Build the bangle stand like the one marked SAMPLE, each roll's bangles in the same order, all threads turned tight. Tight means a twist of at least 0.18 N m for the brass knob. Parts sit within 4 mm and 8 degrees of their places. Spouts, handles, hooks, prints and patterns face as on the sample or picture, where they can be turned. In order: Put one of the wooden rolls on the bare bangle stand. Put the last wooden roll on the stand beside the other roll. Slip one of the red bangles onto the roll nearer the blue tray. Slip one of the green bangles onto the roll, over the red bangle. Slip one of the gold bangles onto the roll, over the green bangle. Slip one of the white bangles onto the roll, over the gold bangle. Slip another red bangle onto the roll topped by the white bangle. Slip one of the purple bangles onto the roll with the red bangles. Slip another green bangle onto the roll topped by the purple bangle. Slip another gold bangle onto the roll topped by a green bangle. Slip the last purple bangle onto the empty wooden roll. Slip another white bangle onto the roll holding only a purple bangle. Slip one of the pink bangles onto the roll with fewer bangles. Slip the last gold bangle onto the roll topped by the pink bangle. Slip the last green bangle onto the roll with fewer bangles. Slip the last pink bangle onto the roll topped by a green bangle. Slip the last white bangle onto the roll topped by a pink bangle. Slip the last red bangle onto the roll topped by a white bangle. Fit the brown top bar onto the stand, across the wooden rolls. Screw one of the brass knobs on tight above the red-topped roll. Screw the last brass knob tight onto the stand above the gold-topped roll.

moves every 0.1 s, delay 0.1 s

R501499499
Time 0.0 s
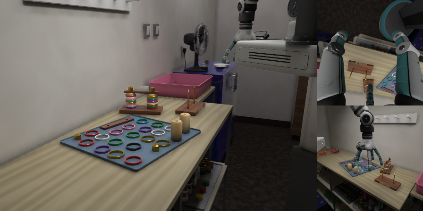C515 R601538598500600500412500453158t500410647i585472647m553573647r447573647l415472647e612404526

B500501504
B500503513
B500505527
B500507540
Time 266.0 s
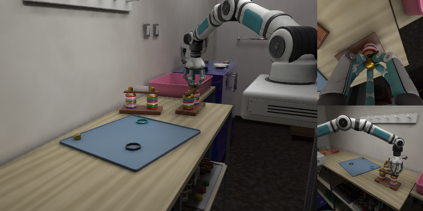C515 R549575641500600500598500480029t500477647i522493646m513518646r487517646l479493646e577480549

R500499499500447500500r499501500l498499500
R500499499500447500500i500499500m501501500r499501500
R500498499500447500500m501501501
R501498498500447500500
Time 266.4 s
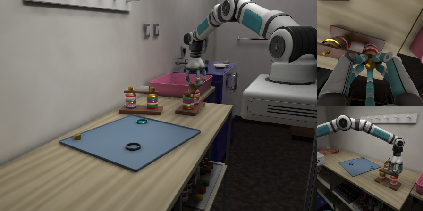C515 R550575641500600500583500556030t500476647i522493646m513519646r486518646l477493646e577480549

R501499498500447500500i501500501
R501499499500447501500
R500499499500448501500
R500498499500448500500
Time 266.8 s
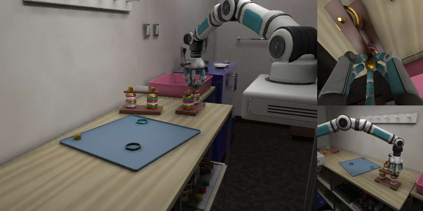C515 R550575641500600500518500598031t500476647i523492647m514520647r486519646l477492646e577480549

R500498498500447500500
R500499498500447500500
R501499499500447500500
R501499499500447500500
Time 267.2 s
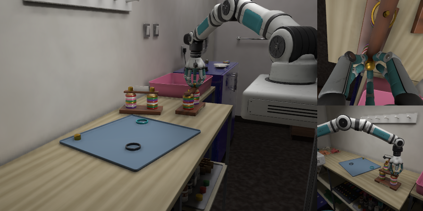C515 R549575641500600500443500582031t500476647i523493647m514520647r486519646l477492646e577480549

R501498498500447500500
R500498498501447500500
R500498499501447500500
R500499499500447500500
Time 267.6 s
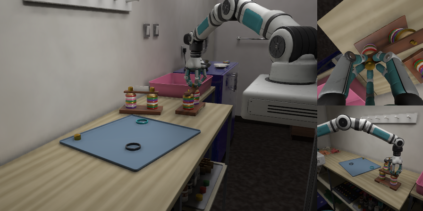C515 R549575641500600500402500518031t500476647i523493647m514520647r486519646l477492646e577480548

R501499499500447500500
R501499498500447500500
R501498498500447500500
R500498499500447500500
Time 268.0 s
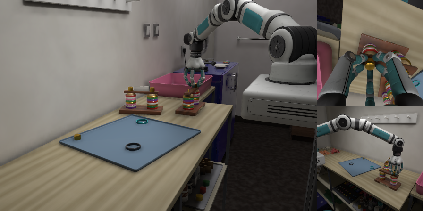C515 R550575641500600500418500442031t500476647i523493647m514520647r486519646l477492646e577480548

R500499499500448500500
R500499498500448500500
R500498498500447500500
R501498499500460500500
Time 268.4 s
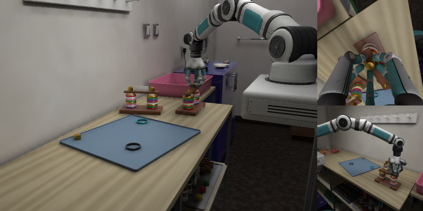C515 R549575641500600500483500401031t500476647i523493647m514520647r486519646l477492646e577480549

R501499499500482500500
hold
hold
R500498499500502500500t500503500i497501500m498498500r501499501l501501501
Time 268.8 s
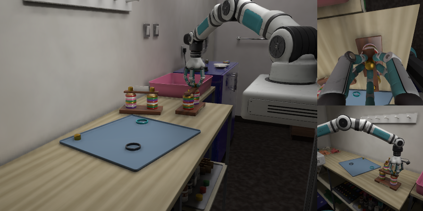C515 R550575641500600500509500400031t500476647i523493647m514520647r486519646l477492646e577480549

R500498499500503500500t500505500i494502500m497495500r503497501l504501501
R500499498500505500500t500505500m497495500r503496500
R501499498501510501500t500502499i495501499m497496499r503496499l506502499
R501499498501527500500t500504498i495502497m497496497r503496497l505502497
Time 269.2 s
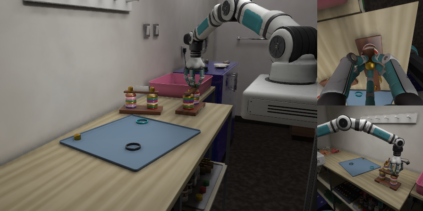C515 R549575641500600500503500400024t500480647i519494648m512516647r488516647l480493647e577480549

R500499498500544500500t500507496i491504494m494493495r505493495l508503495
R500499499500551500500i492504495
R501498499500553500500t500508496i490505494m494493495r505492495l510502495
R500498498500553500500t500508496i490505494m493491494r505491495l511502494
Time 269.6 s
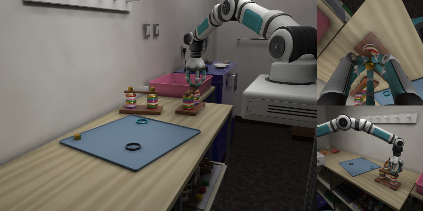C515 R550575641500600500443500418022t500481646i518494646m511515646r489516646l481495646e577480548

R500498498500553500500l511501494
R500498498500553500500
R501498499500553500500m494492495r506491495
R501498499500553500500
